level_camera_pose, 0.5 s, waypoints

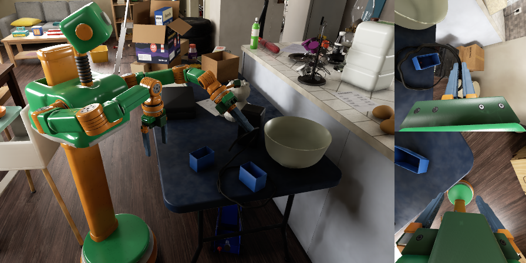R -146 551 789, 0 100 0, -54 0 -84, 80. L 179 484 798, 63 59 -50, 23 -76 -61, 7. Camera 743, 0 53 85, 100 0 0
R463638447500600500446500416080 L545621450563559450523424439007

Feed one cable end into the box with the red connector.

L552633457573563474544427448000
